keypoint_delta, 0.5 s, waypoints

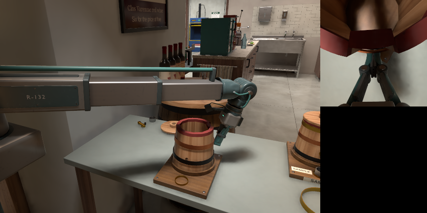R 216 447 762, -35 94 -2, -4 0 100, 0. Base. Camera 557, -1 36 93, 100 2 0

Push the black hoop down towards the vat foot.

R498518500501500500501500500 B500500500
